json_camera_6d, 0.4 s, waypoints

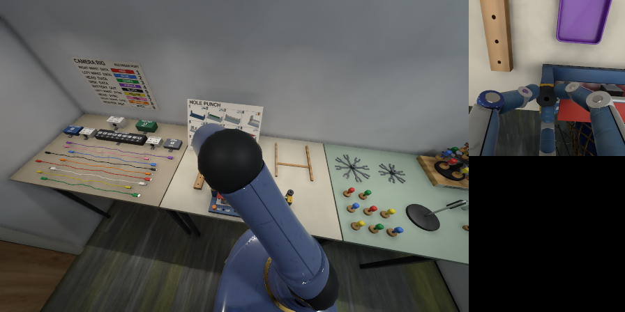R -92 112 762, -2 60 80, 81 48 -34, 20, tips 0 -19 146, 16 9 146, -14 9 146. Base. Camera 790, 0 -62 -79
{"arm": {"position": [-0.092, 0.112, 0.762], "rotation": [0.591, -0.640, 0.491, 0.806, 0.483, -0.342], "gripper": 0.020, "thumb": [0.000, -0.019, 0.146], "index": [0.016, 0.009, 0.146], "middle": [-0.014, 0.009, 0.146]}, "base": [0.000, 0.000, 0.000]}

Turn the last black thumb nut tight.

{"arm": {"position": [-0.095, 0.111, 0.760], "rotation": [0.551, -0.662, 0.508, 0.834, 0.451, -0.317], "gripper": 0.020, "thumb": [0.000, -0.020, 0.146], "index": [0.017, 0.010, 0.147], "middle": [-0.014, 0.010, 0.147]}, "base": [0.000, 0.000, 0.000]}
